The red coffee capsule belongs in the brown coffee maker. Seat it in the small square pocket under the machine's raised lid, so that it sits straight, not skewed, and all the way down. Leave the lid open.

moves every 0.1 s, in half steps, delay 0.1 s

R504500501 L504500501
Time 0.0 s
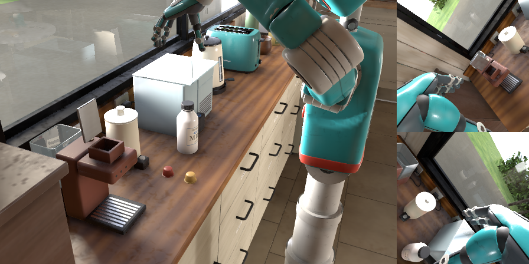C530 R492555497500600500408500540063t510492581i514569582m503570583r492570580l481569568e550545514 L494546415500600501591500460063t510508581i514431582m503430583r492430580l481431568e544537376

R504506501e493514495 L504504501
R504520503e487540494 L504518501e499516504
R504536503e483562491 L504536503e499532504
R504548501e481574491 L504548503e498544502
R504552501e483576491 L504550501e496548499
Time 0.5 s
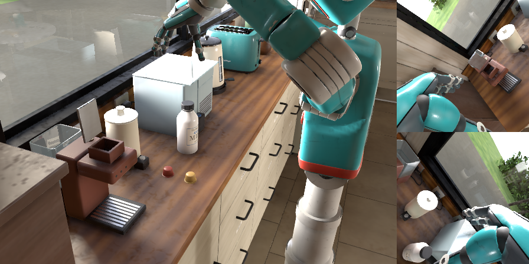C530 R492562497500600500408500540063t510492581i514569582m503570583r492570580l481569568e547556513 L494553415500600501591500460063t510508581i514431582m503430583r492430580l481431568e544544376

R506548501e483570491 L504546501e498546500
R506536501e486560486 L506536501e497538504
R506520501e486542484 L506520501e499524506
R506506501e490518486
hold
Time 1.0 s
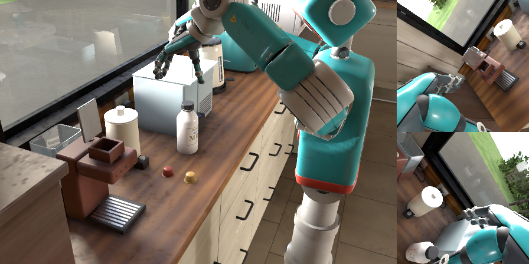C530 R492571497500600500408500540063t510492581i514569582m503570583r492570580l481569568e545569511 L494561415500600501591500460063t510508581i514431582m503430583r492430580l481431568e544552376

hold
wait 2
Lm500501500
Li499500500m500513499r500507501l500501501
Li497500500m500529490r500528496l501516505
Li497500500m501536475r501542478l504536497
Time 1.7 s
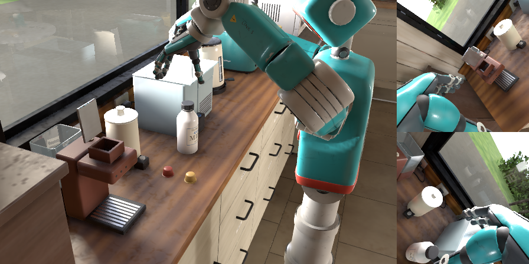C530 R492570497500600500408500540063t510492581i514569582m503570583r492570580l481569568e544570511 L494561415500600501591500460063t510508581i513431582m503438582r492434581l481432568e544552376

Li497500500m501527471r502534465l505541479
Lm501512479r501515471l503526470
Lr500503486l501507475
Lm500501496r500500497l500500490
Lt500499500i500501500m500500497r500500497l500499496
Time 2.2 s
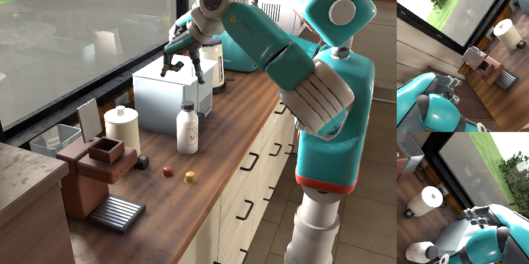C530 R492570497500600500408500540063t510492581i514569582m503570583r492570580l481569568e544570511 L494561415500600501591500460047t510508581i510431582m504471552r493474547l486475544e544552376

L504514501500498500500t500493501i500505501l500500498
L504536501500496500500t500493501i500506501
L504560501502494500500t500496501
L504578499502492500500t500484501i500516501m500500499r500500498l501500499
L504586499502492500500t500498500i500502500m501500500r500500499l501500500
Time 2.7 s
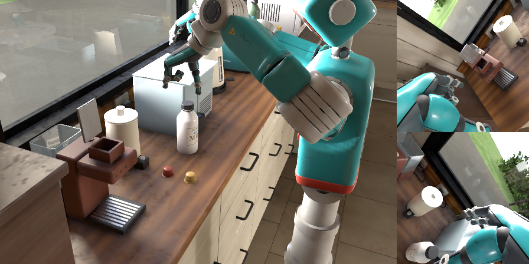C530 R492570497500600500408500540063t510492581i514569582m503570583r492570580l481569568e544570511 L494568415500600501593500462038t510502582i510436583m504471549r493474544l486475539e543557373

L504582501502492500500t501485500i501514500m500500499r500500499l500500499
L506578503500494500500t500506499i500494499m500500501r500500501l500500501e444634511
L503586509500494500500e449648526
L502600512502490500500e481626529
L502604523502488500500e512582512
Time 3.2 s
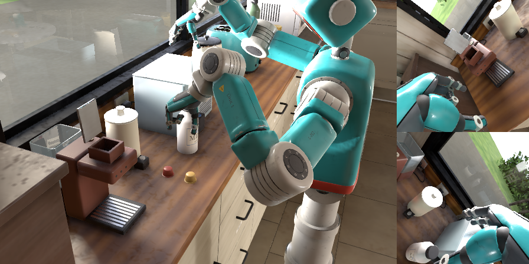C530 R492570497500600500408500540063t510492581i514569582m503570583r492570580l481569568e544570511 L493593416500600503595501469032t510497583i510440583m504471549r493474544l486475540e533593374

L501600533502488500500
L497594546502490498500
L491588559502490498500m500500499e486536524
L487576571502488500500e470548550
L487562583504488501500e462560573
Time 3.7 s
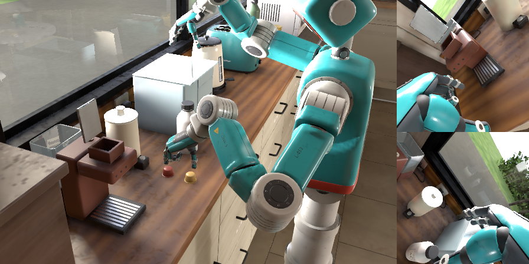C530 R492570497500600500408500540063t510492581i514569582m503570583r492570580l481569568e544570511 L491619427501600504598500479035t510500582i510439583m504471549r493474544l486474540e532605380

L485550595504488501500
L486540601502490500500
L486530603502490500500
L486524603502490500500
L483524605502490500500
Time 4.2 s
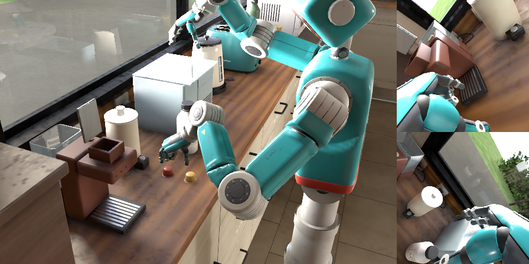C530 R492570498500600500408500540063t510492581i514569582m503570583r492570580l481569568e544570511 L487630453501600507599500489035t510500582i510439583m504471549r493474544l486474540e523617406

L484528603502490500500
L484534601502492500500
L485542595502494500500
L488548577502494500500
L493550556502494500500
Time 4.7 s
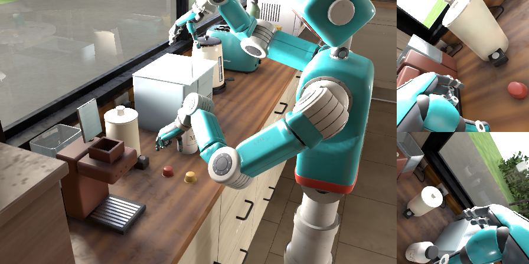C530 R492570498500600500408500540063t510492581i514569582m503570583r492570580l481569568e544570511 L482639480500600508600500497035t510500582i510439583m504471549r493474544l486474540e523617430

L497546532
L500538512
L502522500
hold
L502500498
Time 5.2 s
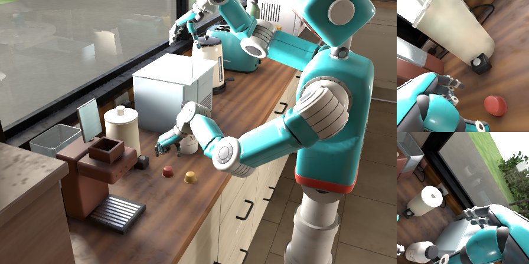C530 R492570498500600500408500540063t510492581i514569582m503570583r492570580l481569568e544570511 L481649486500600508600500499035t510500582i510439583m504471549r493474544l486474540e525617435

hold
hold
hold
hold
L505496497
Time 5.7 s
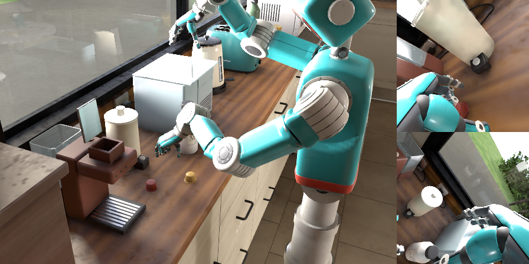C530 R492570498500600500408500540063t510492581i514569582m503570583r492570580l481569568e544570511 L481649486500600508600500499035t510500582i510439583m504471549r493474544l486474540e525617435

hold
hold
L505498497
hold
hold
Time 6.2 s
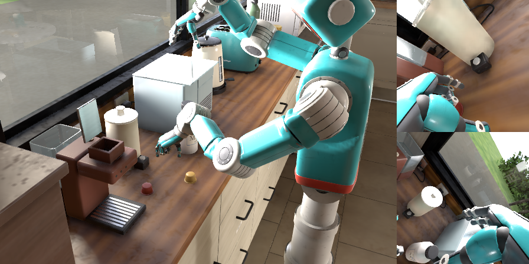C530 R492570498500600500408500540063t510492581i514569582m503570583r492570580l481569568e544570511 L481649486500600508600500499035t510500582i510439583m504471549r493474544l486474540e525618434

L491502482500494500500
L478506462500490500500
L464510444500486500500
L458512435500486500500
L455520430500486500500
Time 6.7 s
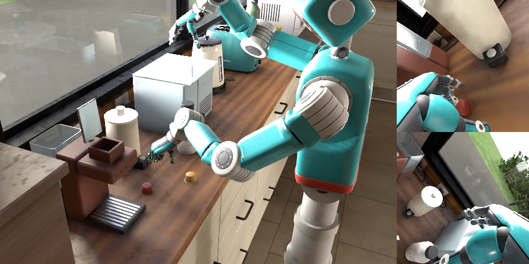C530 R492570498500600500408500540063t510492581i514569582m503570583r492570580l481569568e544570511 L474651476500600508600500508035t510500582i510439583m504471549r493474544l486474540e523618429

L458526435502486502500
L473538455500488502500
L487544478500492500500
L497538493
L502526498
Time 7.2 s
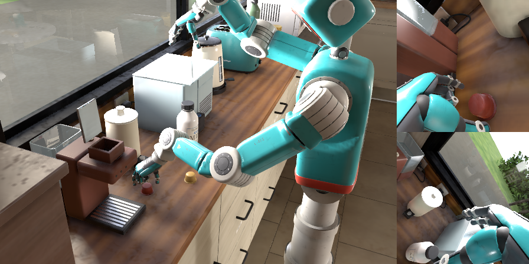C530 R492570498500600500408500540063t510492581i514569582m503570583r492570580l481569568e544570511 L466661466499600509599500517035t510500582i510439583m504471549r493474544l486474540e523618427

L504512501
hold
hold
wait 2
L508496501t500495500i500505500
L510494504
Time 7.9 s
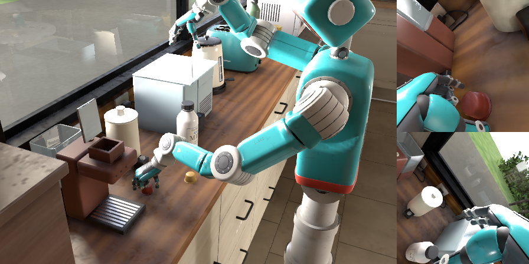C530 R492570498500600500408500540063t510492581i514569582m503570583r492570580l481569568e544570511 L467663466499600509599500517034t510499582i510440583m504471549r493474544l486474540e524618428

Li500505500
L506496501t500496500i500505500
Lt500496500i500505500
Lt500496500i500505500
Lt500496500i500505500
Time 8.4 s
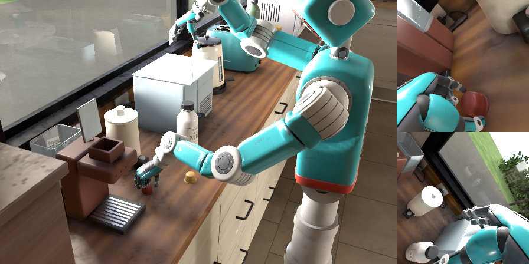C530 R492570498500600500408500540063t510492581i514569582m503570583r492570580l481569568e544570511 L467662467499600509599500517023t510492582i510448583m504471549r493474544l486474540e524619428

Lt500496500i500505500
Lt500496500i500505500
Lt500496500i500505500
Lt500495500i500505500
Lt500497499i500503499r500500499l500500499
Lt500491498i501509497m500500499
Lt501487497i502513496m500500498r500500498l501500498
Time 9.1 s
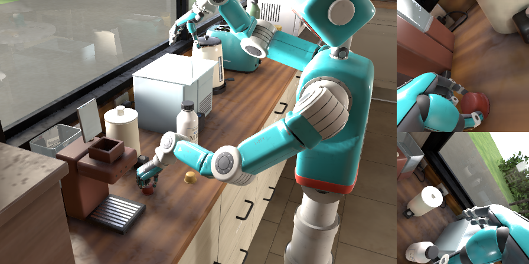C530 R492570498500600500408500540063t510492581i514569582m503570583r492570580l481569568e544570511 L467662467499600509599500517016t510488582i510453583m504471549r493474544l486474540e524619428

Lr500500498
Lt501486497m500500498l501500498
Li502512497m500500498r500500498
L504496499i501513497m500500498l500500498
L504484499500498500500t501486497i501514496m500500498r500500498e492490499
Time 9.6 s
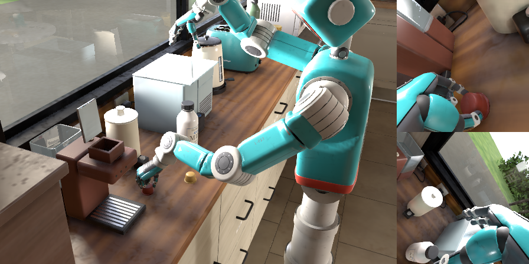C530 R492570498500600500408500540063t510492581i514569582m503570583r492570580l481569568e544570511 L467662467499600509599500517014t510487582i511454583m504471545r493474541l486474537e524619428

L504468499500496500500m500500498l500500498
L504448499500494502500m500500498r500500498
L504430499500492500500m500500498l500499499
L504410499500490500500
L504396501500488500500
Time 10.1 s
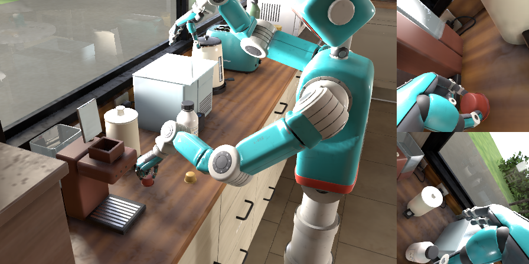C530 R492570498500600500408500540063t510492581i514569582m503570583r492570580l481569568e544570511 L467650467498600509598500522014t510487582i510455583m504471542r493474539l486474535e521616426

L504388501500488500500
L502388498500488500500
L497388491500488500500
L491392482500486500500
L480402462500488500500
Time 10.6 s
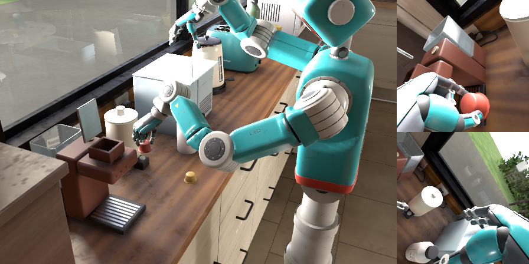C530 R492570498500600500408500540063t510492581i514569582m503570583r492570580l481569568e544570511 L466621466497600509595500532014t510487582i510455583m504471542r493474539l486473535e514605429

L466418444498488500500e474442486
L457442428498490500500
L452466421500492500500
L455486428500494502500
L463496441500496502500
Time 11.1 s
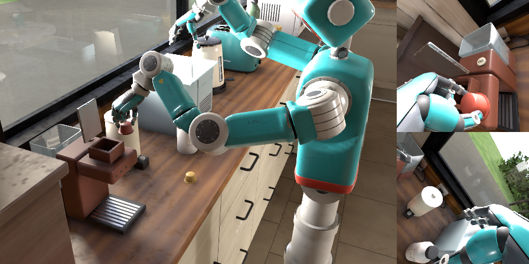C530 R492570497500600500408500540063t510492581i514569582m503570583r492570580l481569568e544570511 L455605450497600508591500541014t510487582i510455583m504471542r493474539l486473535e510595422

L476500458
L486502473
L496500487
L503498496
hold
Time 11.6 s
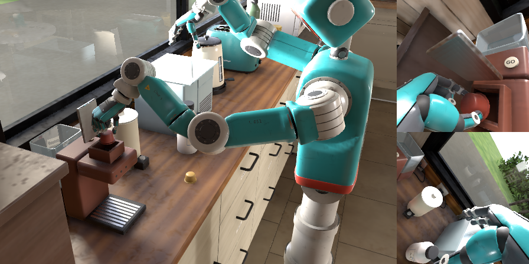C530 R492570497500600500408500540063t510492581i514569582m503570583r492570580l481569568e544570511 L449606441496600508591500542014t510487582i510455583m504471542r493474539l486473535e509593420

hold
hold
L506500501
L508500503
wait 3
L504500501
L502504502
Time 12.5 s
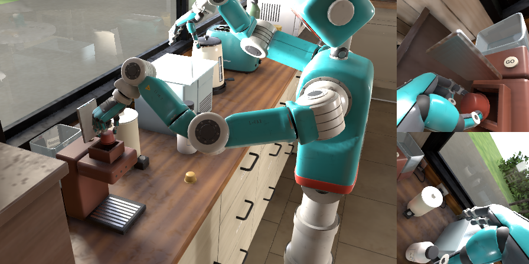C530 R492570497500600500408500540063t510492581i514569582m503570583r492570580l481569568e544570511 L450606442496600508591500542014t510487582i510455583m504471542r493474539l486473535e509593420

L502508502
L502508502
L502508502
L502508502
L502510500
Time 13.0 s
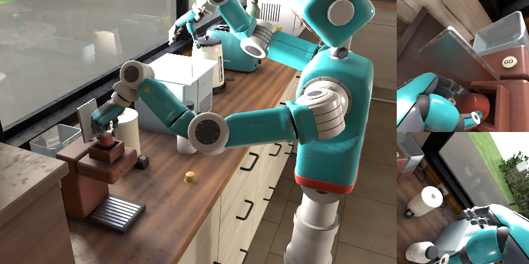C530 R492570497500600500408500540063t510492581i514569582m503570583r492570580l481569568e544570511 L448608442496600508591500542014t510487582i510455583m504471542r493474539l486473535e509594420

L504510501
L506508501
L506508499
L504510499
L504510501
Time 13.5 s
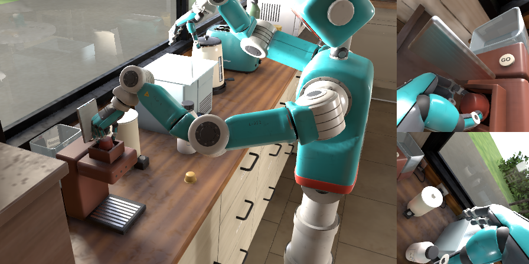C530 R492570497500600500408500540063t510492581i514569582m503570583r492570580l481569568e544570511 L448611442496600508591500542014t510487582i510455583m504471542r493474539l486473535e510596420

L506508501
L506508501
L506510499
L506510499
L506510501
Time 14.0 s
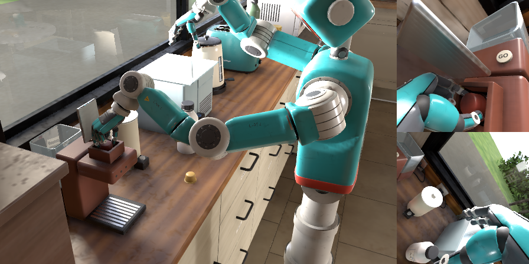C530 R492570497500600500408500540063t510492581i514569582m503570583r492570580l481569568e544570511 L448614442496600508591500542014t510487582i510455583m504471542r493474539l486473535e510597420

L506508501
L506508501
L504508499
L504506501
L506498501
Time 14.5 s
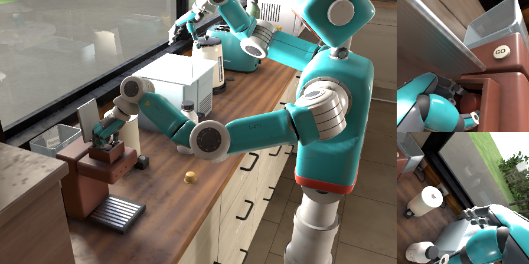C530 R492570497500600500408500540063t510492581i514569582m503570583r492570580l481569568e544570511 L448616442496600508591500542014t510487582i510455583m504471542r493474539l486473535e511598420

hold
hold
hold
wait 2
L506498501t501488498i502511497
L506496501t500496499i501504499
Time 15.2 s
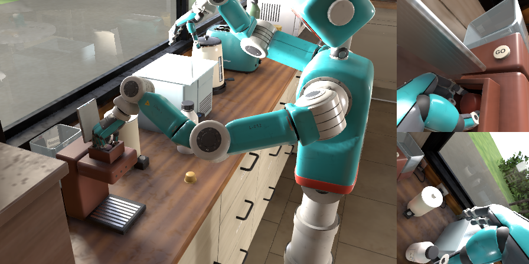C530 R492570497500600500408500540063t510492581i514569582m503570583r492570580l481569568e544570511 L448616442496600508591500542014t510487582i510455583m504471542r493474539l486473535e511598420

L506492501t500501500i500499500
L506488501t500503500i500497500
L506482499t500503500
L506474499
L511462496t500499500i500498500m500500502r500500501l500500501
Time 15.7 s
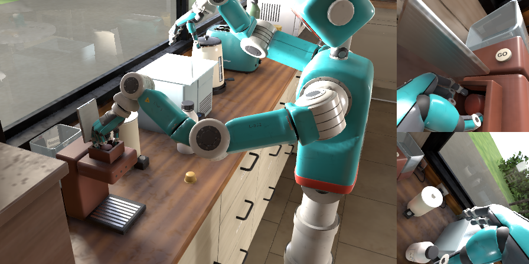C530 R492570497500600500408500540063t510492581i514569582m503570583r492570580l481569568e544570511 L448613442496600508591500542019t509490582i510451583m504471542r493474539l486473535e510596420

L519452493m500500504r500500502
L541448486m500501505r500500502l500501503
L560450477m500500504
L567460474m500500503r500499503l500500502
L563470476l500500502e504500460
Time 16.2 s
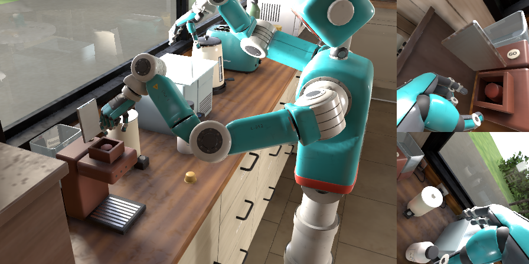C530 R492570497500600500408500540063t510492581i514569582m503570583r492570580l481569568e544570511 L458601437496600508591501542018t509489582i510450583m504471548r493474541l486474538e510597414

L553478482e503476444
L543484487m500500501r500500501e503464446
L526492490500500498500e503478468
hold
hold
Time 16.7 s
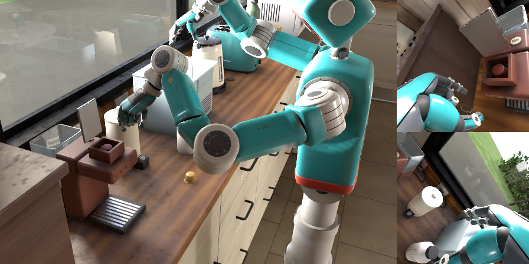C530 R492570497500600500408500540063t510492581i514569582m503570583r492570580l481569568e544570511 L467597434496600508591500542018t510489582i510450583m504472549r494473543l486474539e511592403

hold
hold
hold
hold
hold
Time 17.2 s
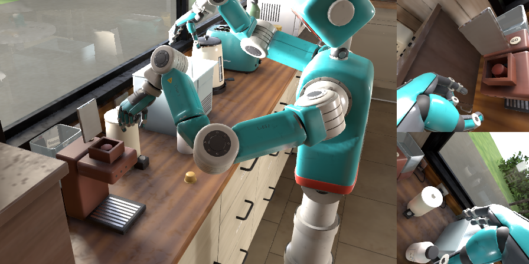C530 R492570497500600500408500540063t510492581i514569582m503570583r492570580l481569568e544570511 L467597434496600508591500542018t510489582i510450583m504472549r494473543l486474539e511592403

hold
hold
hold
hold
hold
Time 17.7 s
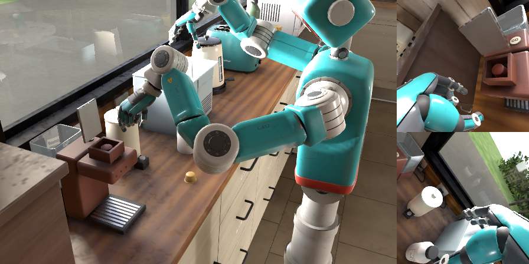C530 R492570497500600500408500540063t510492581i514569582m503570583r492570580l481569568e544570511 L467597434497600508591500542018t510489582i510450583m504472549r494473543l486474539e511592403

done
